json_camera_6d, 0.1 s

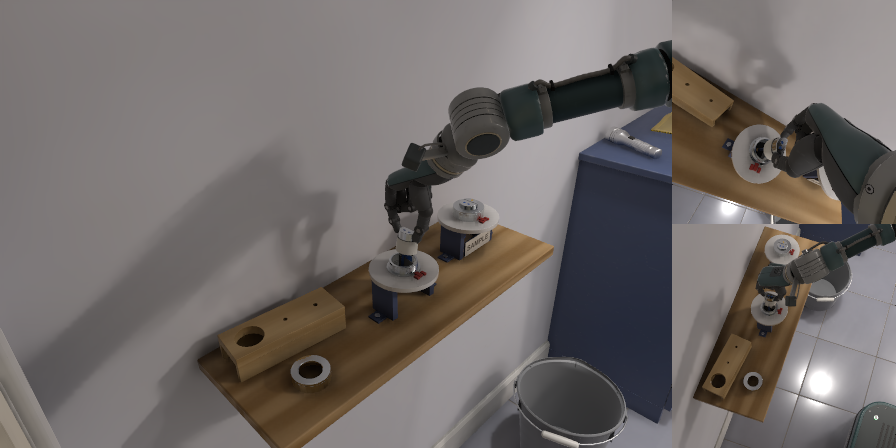R 114 10 840, 3 89 46, -63 -35 70, 16, tips 15 26 124, 15 68 126, 7 45 63, -10 42 56, -22 42 51. Camera 573, -7 -86 -50
{"arm": {"position": [0.114, 0.010, 0.840], "rotation": [-0.778, 0.307, -0.548, -0.628, -0.346, 0.697], "gripper": 0.016, "thumb": [0.015, 0.026, 0.124], "index": [0.015, 0.068, 0.126], "middle": [0.007, 0.045, 0.063], "ring": [-0.010, 0.042, 0.056], "little": [-0.022, 0.042, 0.051]}}

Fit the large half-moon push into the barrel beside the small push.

{"arm": {"position": [0.111, 0.011, 0.837], "rotation": [-0.781, 0.357, -0.513, -0.621, -0.354, 0.699], "gripper": 0.001, "thumb": [0.016, 0.037, 0.121], "index": [0.016, 0.055, 0.122], "middle": [0.007, 0.046, 0.063], "ring": [-0.010, 0.043, 0.056], "little": [-0.022, 0.042, 0.051]}}
